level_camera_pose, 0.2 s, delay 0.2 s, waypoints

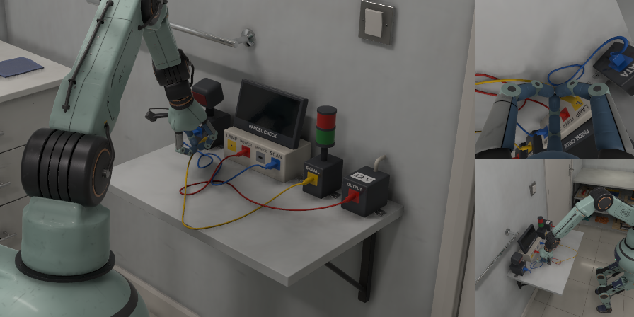R -91 828 1795, 22 94 27, 59 -34 73, 4, tips 0 -10 133, 9 5 133, -9 4 133. Base. Camera 1666, 0 43 90, 100 -1 0
R477707699522594527559466573004t500500500i500500500m500500500 B500500500

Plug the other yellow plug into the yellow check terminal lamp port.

R481715702525593526564464569001i497500498m503499498 B501500500
